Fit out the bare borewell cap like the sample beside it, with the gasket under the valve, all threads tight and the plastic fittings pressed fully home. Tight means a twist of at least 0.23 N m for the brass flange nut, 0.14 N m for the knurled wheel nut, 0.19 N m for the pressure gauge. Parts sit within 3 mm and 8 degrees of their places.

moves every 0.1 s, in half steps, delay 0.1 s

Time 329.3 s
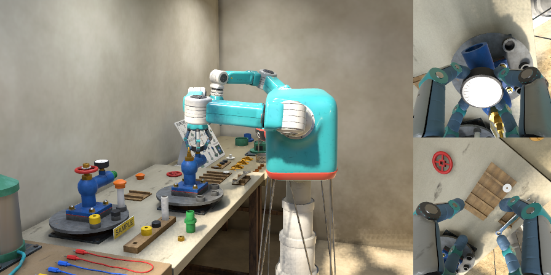C511 R507581787486599502585513449065t500461623i538500623m500540624r461500623e576535824 L489596704499600499600501498045t500529622i530500623m500470623r471500623e492547633

L502496500500570500500
hold
hold
hold
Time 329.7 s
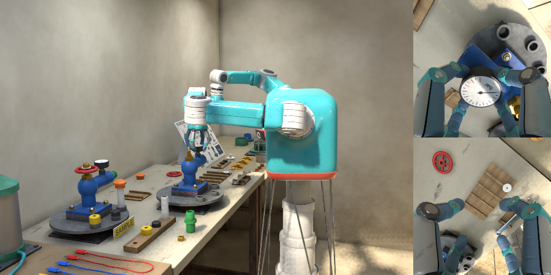C511 R507581787486599502585513449065t500461623i538500623m500540624r461500623e576535824 L489596704498600499592501461045t500529622i531500623m500470623r472500622e492547632

Lt500488496i481500493m500519493r518500493
Lt500499500i499500500m500501500r501500500
Lt500501500i501500500m500499500r499500500
L503498503500506500500t500502500i502500500m500497500r497500500
Lt500503500i503500500m500497500r497500500
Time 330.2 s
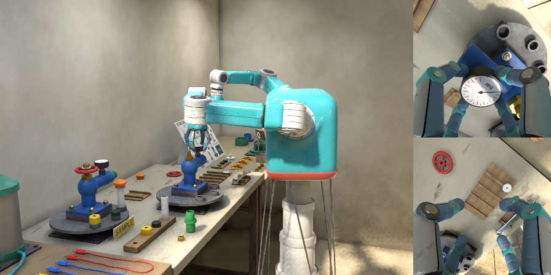C511 R507581787486599502585513449065t500461623i538500623m500540624r461500623e576535824 L489596704498600499591501459049t500531623i533500623m500468623r470500623e492547632

Lt500506500i505500500m500494500r494500500
Lt500506500m500495500r493500500
Lr495500500
L502496500
